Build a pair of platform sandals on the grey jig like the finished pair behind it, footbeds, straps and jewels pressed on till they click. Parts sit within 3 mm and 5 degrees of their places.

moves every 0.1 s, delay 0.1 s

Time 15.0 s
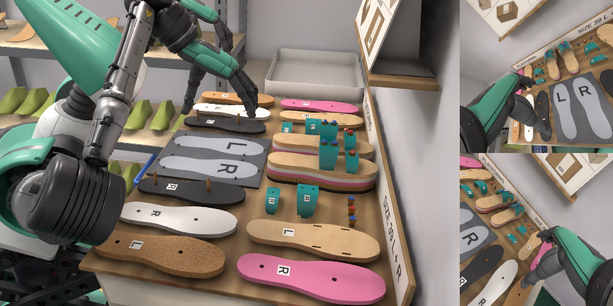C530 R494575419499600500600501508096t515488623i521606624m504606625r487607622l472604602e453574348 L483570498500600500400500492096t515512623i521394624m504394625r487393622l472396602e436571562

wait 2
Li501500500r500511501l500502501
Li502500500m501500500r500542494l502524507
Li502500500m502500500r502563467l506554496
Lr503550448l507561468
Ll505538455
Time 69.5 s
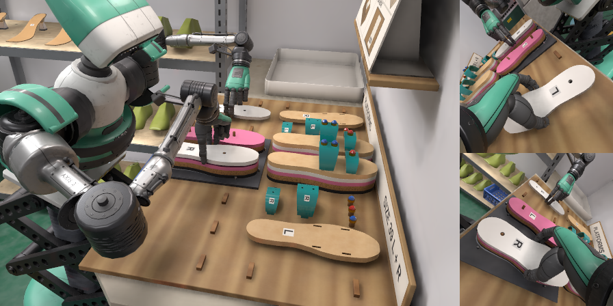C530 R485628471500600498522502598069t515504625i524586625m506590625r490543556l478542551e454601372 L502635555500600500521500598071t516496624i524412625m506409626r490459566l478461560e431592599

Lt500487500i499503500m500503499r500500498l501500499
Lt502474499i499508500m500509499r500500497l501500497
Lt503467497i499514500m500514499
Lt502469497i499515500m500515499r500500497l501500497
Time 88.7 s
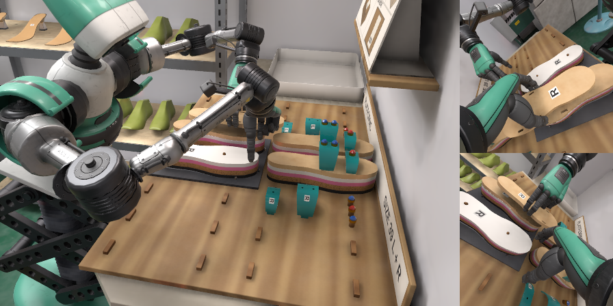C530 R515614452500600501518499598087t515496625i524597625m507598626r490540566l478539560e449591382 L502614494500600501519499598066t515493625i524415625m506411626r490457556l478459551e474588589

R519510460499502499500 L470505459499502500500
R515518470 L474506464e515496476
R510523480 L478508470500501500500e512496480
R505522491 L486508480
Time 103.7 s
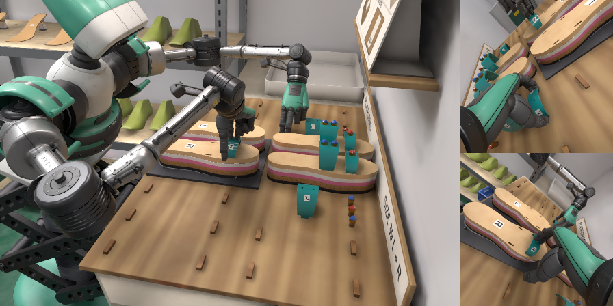C530 R499615456500600504523496597078t515500624i523593625m506593625r490541566l478540559e441594374 L543634518500600501521500598065t515494625i524414626m507414625r490457556l478458551e480596582

hold
hold
R500512499i500501499
R500511499m500502502 L501499500
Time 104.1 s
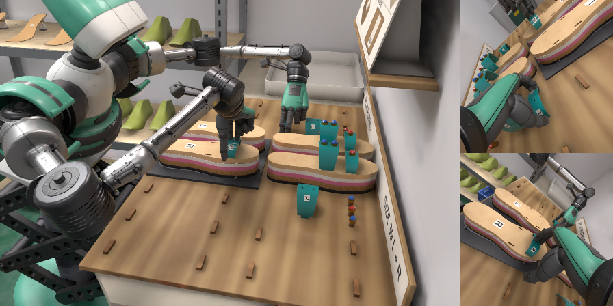C530 R499615456500600504523496597077t515500624i524592626m506592625r490541566l478540559e441594374 L543634518500600501521500598065t517494625i524414626m507414625r490457556l478458551e480596582

R500506500m500503502 L501495500
R500499500 L500488500
R502494499 L497476498
R505489497t500501500i499499500 L492465495t500471497m499514498
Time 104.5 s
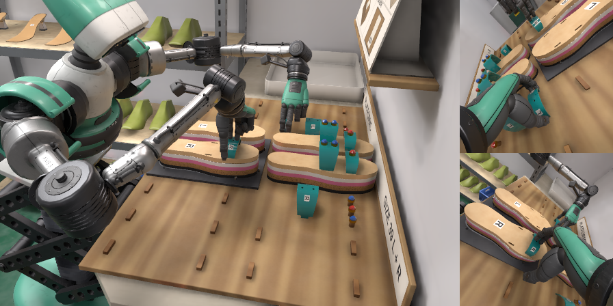C530 R499614456499600502523498597079t515500624i524593625m506594627r490541566l478540559e441593374 L542631518500600501521499598065t517494625i524414626m507414625r490457556l478458551e480595582

R517486490m500500499e508490507 L482462488
R530489481m500498498e510491509 L472466482500499500500
R540496474e513495512 L464476477
R545503472500499499500e515499514 L460485474499499500500
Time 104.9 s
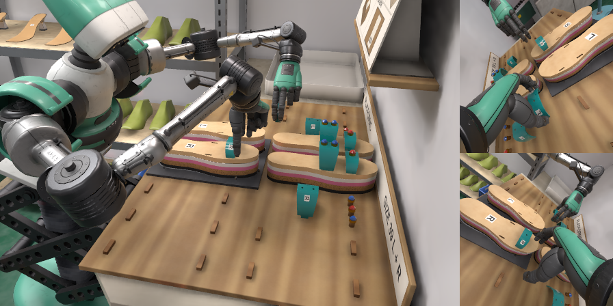C530 R508610451498600501523500597077t515501624i523593625m506593626r490541566l478540559e445590377 L534616512500600501520499598065t516494625i523414626m506414625r490457556l478458551e479590583

R546507471 L457492473
R546509471499499499500 L457496474
R544511472499499499500 L462499477
R542513474 L469502481e496497505
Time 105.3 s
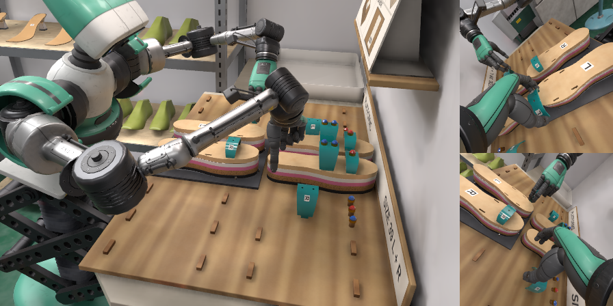C530 R528613438499600501521500598077t515501624i523593625m506593625r490541566l478540559e452590385 L516613501501600500519499598065t516494625i523414626m506414625r490457556l478458551e476590587

R535516479 L479505487
R527518484 L488507493
R517518490499500498500 L495505497
R508515495
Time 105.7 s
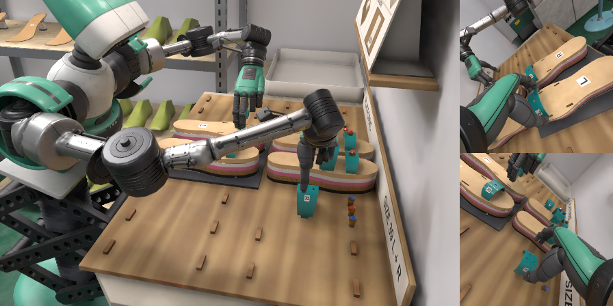C530 R542620430499600500521500598077t515501624i523593625m506593625r490541566l478540559e460589396 L508615496500600500519500598065t516494625i523414626m506414625r490457556l478458551e475589588

R502509498
hold
R500500500500500500500
hold
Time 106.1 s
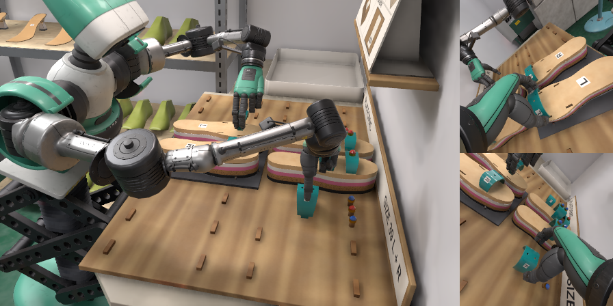C530 R543623429500600500521500598077t515501624i523593625m506593625r490541566l478540559e461591397 L508615496500600500519500598065t516494625i523414626m506414625r490457556l478458551e475589588

hold
hold
R500502500 L500503499500499501500
R500506500 L500505499
R500513500 L500506499500500501500
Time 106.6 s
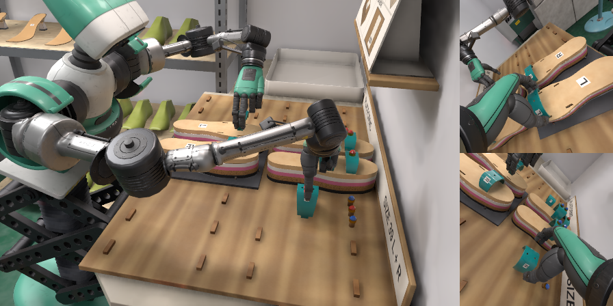C530 R543623429500600500521500598077t515501624i523593625m506593625r490541566l478540559e461591397 L508615496500600500519500598065t516494625i523414626m506414625r490457556l478458551e475589588

R500517499 L500506499
R500519499e498506497 Lt500471496
R500519500
R500514500
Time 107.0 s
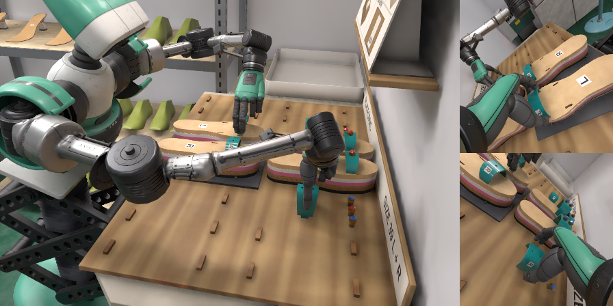C530 R543630429500600500521500598077t515501624i523593625m506593625r490541566l478540559e460594396 L508618496499600500519500598065t516494625i523414626m506414625r490457556l478458551e475590588

R499509500 L499500500
R500504500
hold
hold
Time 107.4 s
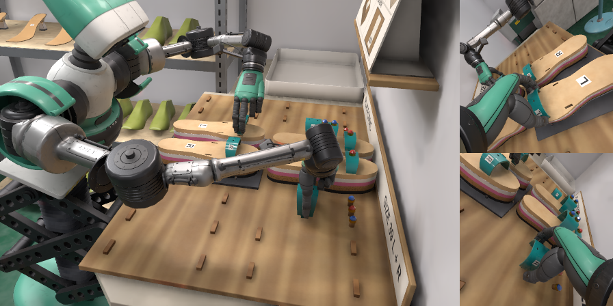C530 R543634429500600500521500598077t515501624i523593625m506593625r490541566l478540559e460596396 L508618496499600500519500598065t515494625i523414626m506414626r490457556l478458551e475590588

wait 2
Rt500504500i500496500m500497500 L500500500
R499499500t500509500i500490500m500492500 L500501500
Rt500513500i500487500m500488500 L500503500
Rt500512500i500487500m500488500 L499503500
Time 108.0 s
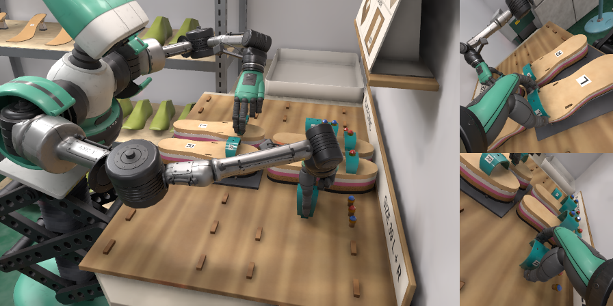C530 R543634429500600500521500598065t515506624i523586625m506587625r490541566l478540559e460596396 L508618496499600500519500598065t515494625i523414626m506414626r490457556l478458551e475590588

Rt499500500i500496500m500488500 L499503500
Rt500506500i500498500m500499499 L500503500
Rt501519499i500494500m500496499r500500498l501500498
Rt502532495i499489499m500492497r500500497 L500501500
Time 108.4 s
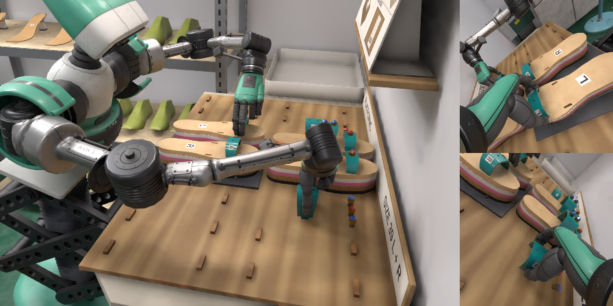C530 R543634429500600500521500598059t515507624i524581625m506581625r490541566l478540559e460596396 L508620496499600500519500598065t515494625i523414626m506414626r490457556l478458551e475591588

Rt502531495i499486498m500488497l501500497
Rt502531495i499484498m500485497r500500497
Ri499483498r500500497l500500498
Rt503530494l500500498
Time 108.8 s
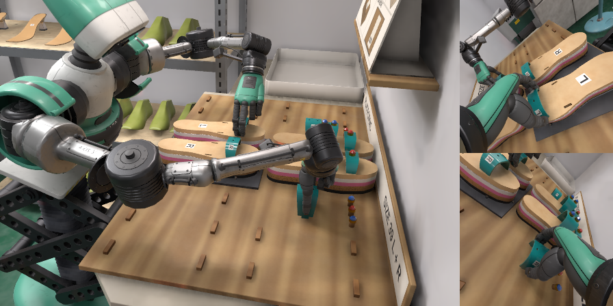C530 R543634429500600500521500598056t515511625i524582625m506582625r490541562l479540556e460596396 L508620496499600500519500598065t515494625i523414626m506414626r490457556l478458551e475591588

Rr500500497l500500498 Lt502471496m500515497
L500501500
Rr500501497l500501498 L500502500
L499503500
hold
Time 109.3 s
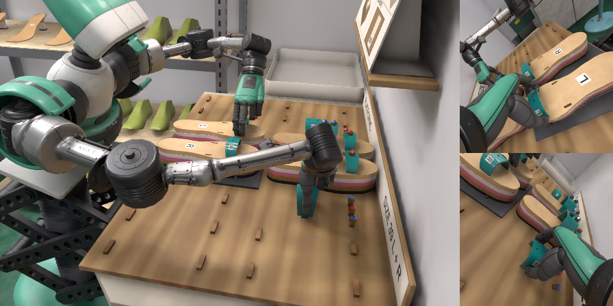C530 R543634429500600500521500598056t515511624i524582625m507582625r490541558l479540553e460596396 L508620496499600500519500598065t515494624i523414626m506414625r490457556l478458551e475591588

Rr499501499l500501499 L500503501
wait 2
Rr500501499l500501499 L500501500t501485500i500507500m500507499
L500499500t500501500i500501500m500501500
Li500499500m500499500
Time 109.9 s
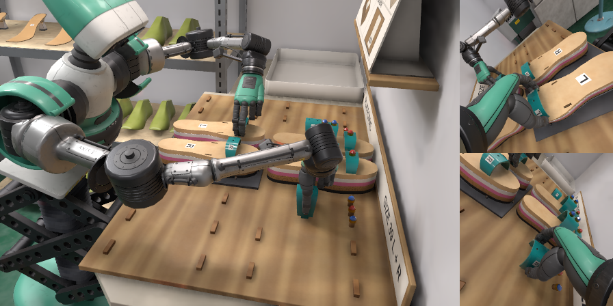C530 R543634429500600500521500598056t515511624i524582625m507582625r490542557l478542551e460596396 L508620496499600500519500598065t515494624i524414626m506414625r490457556l478458551e475591588

L500498500t500501500i500498500m500498500
L500496501t500501500i500498500m500498500
L499492500t500502500i500497500m500497500
L499486500t500504500i500495500m500495500r500502503l501502502
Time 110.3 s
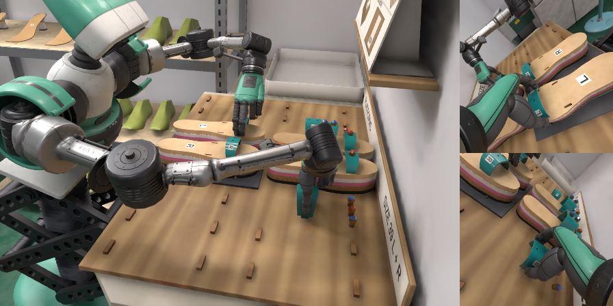C530 R543634429500600500521500598056t515511624i524582625m507582625r490543556l478542551e460596396 L508619496499600500519500598070t515497624i524412626m506412625r490457556l478458551e475591588

L500481501t500503500r500503504l500501503
L502483506r500502507l500502506
L503488512
L503494519r500501503l500500503
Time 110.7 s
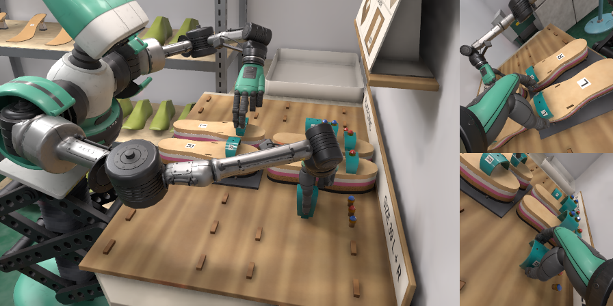C530 R543634429500600500521500598056t515511624i524582625m507582625r490543556l478542551e460596396 L508613497499600500519500598078t515500624i524407626m506407625r490460560l478460555e475589588

L504498521r500500502l501500502
L504501520r500500502
L503503516t500499500r500500502
Rt504531495 L501506510l500500501
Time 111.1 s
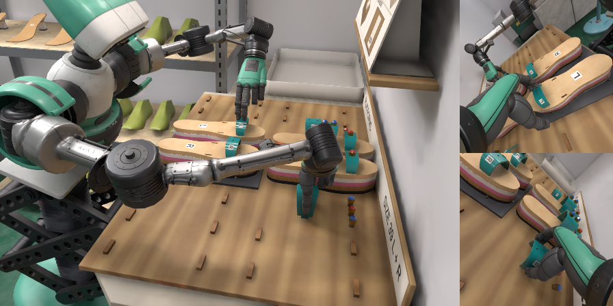C530 R543634429500600500521500598056t515511624i524582625m507582625r490543556l478542551e460596396 L510612505499600500519501598078t515500624i524407626m506407625r490460564l479461559e472590592

L500509504r500500501
L500510501e498500502
L500511501e499499501
L500511501
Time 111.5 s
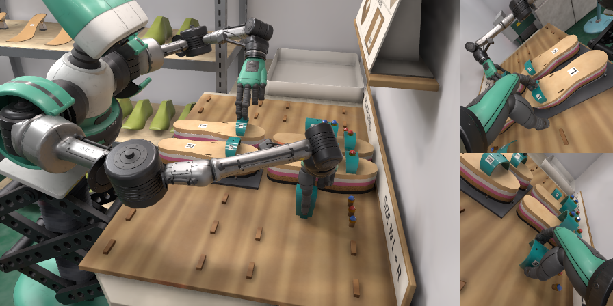C530 R543634429500600500521500598056t517510625i524582625m507582625r490543556l478542551e460596396 L510613507499600498519502598078t515500624i524407626m506406624r490460566l478461559e470590594

hold
Rt501531494i498484498 Lm500501502
hold
Lm500502502
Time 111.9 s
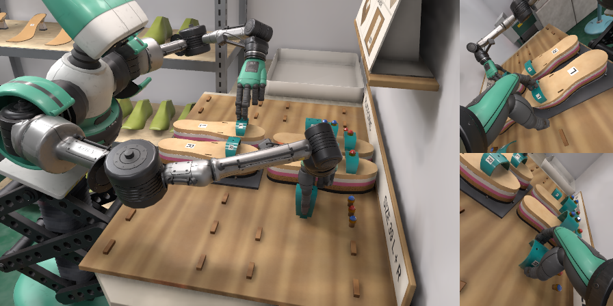C530 R543634429500600500521500598056t517510625i524582625m506582625r490543556l478542551e460596396 L510614507499600497519503598078t515500624i524407626m506406624r490460566l478461559e469590594

hold
R501499500 L500508500
R501494500 L501504500m501502503
R500486501 L501499500i500499500
R496473504 L502494501
R490462508 L505490501t500499500m499500500
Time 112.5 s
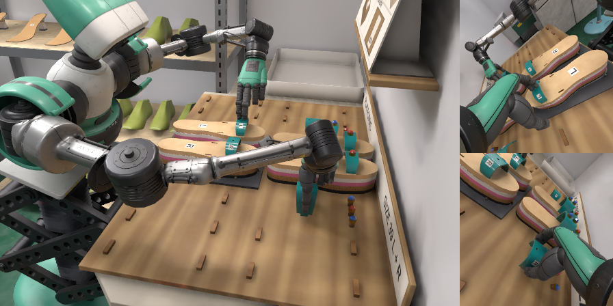C530 R543631429500600500521500598056t517510625i524582625m506582625r490543556l478542551e460595396 L511613507499600498519503598078t515500624i524407626m507406626r490460566l478461559e470590594

R480459514e491485486 L518488502t500494500i500502500m499502498r500500499l500500499
R471463521e485488480 L533491504t500489500i500505500m499503498r500500497l500500498
R465472526 L544499505501501500500t500501500i500501500m500500499r500500501l501500500
R461480529 L550505506t500505500m500498500r500500501
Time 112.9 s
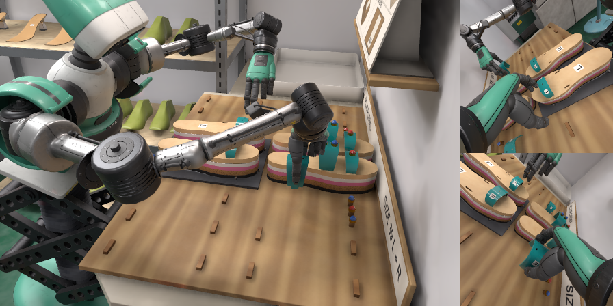C530 R535615435501600500521500598056t517510625i524582625m506582625r490543556l478542551e456589390 L518609508499600499519501598070t515494624i524409626m506409625r490460565l478461559e474588590

R458485531 L552510507l500500501
R457486532 L552511507500500498500i500499500e520498470
R457488533t500531494e487496487 L551512507e519496467
R457488533501501500500 L549513507e519496461
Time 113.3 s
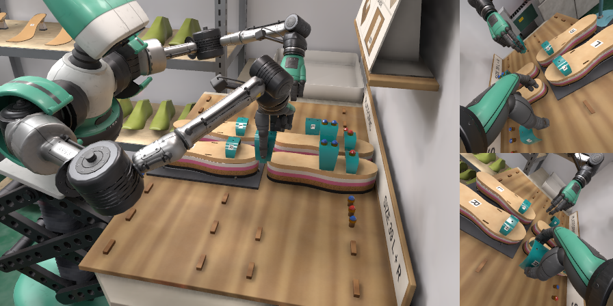C530 R518608448500600500521500598056t517510625i524582625m506582625r490543556l478542551e450589382 L540612511498600500520501598076t515499624i524408626m506407625r490460566l479461559e482588578

R457490532 L543513506e517496459
R458492531 L535514504
R461500529500500501500 L523513503501500498500
R467507525 L512511502
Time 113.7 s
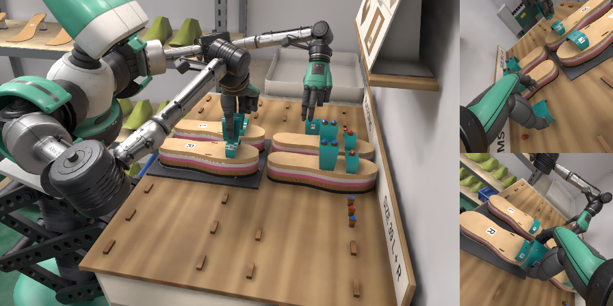C530 R500604461501600500522500598056t515511625i524582625m506582625r490543556l478542551e446587379 L558618514499600499520501598076t515499624i524408626m506407625r490460566l478461559e490587561

R476517519 L505506502
R484523513
R492523506
R497518502 L500500499
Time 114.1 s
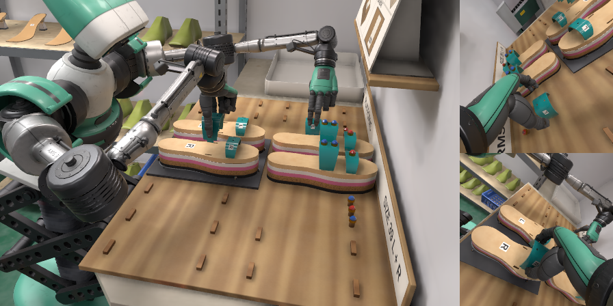C530 R489610469500600500522500598056t515511625i524582625m506582625r490543556l478542551e445589378 L561621515500600500520500598076t515499624i524408626m506407625r490460566l478461559e491587557

R499509500
Re498498498
hold
hold
